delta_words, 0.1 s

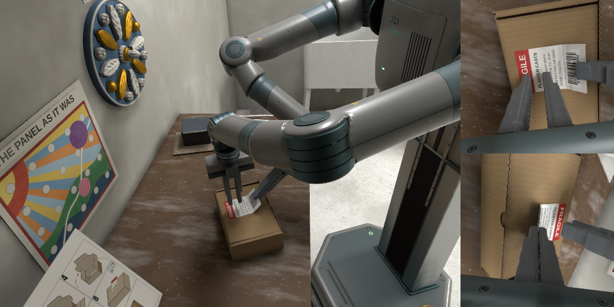R 12 716 713, -69 70 -17, -69 -71 -16, 0. L -58 702 691, 1 100 0, 97 -1 23, 17. Base. Camera 820, -6 61 79, 99 10 0

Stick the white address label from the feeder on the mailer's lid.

R down 1 near 1 tipaway 0 close 1 L down 32 away 6 tipleft 1 B500500500
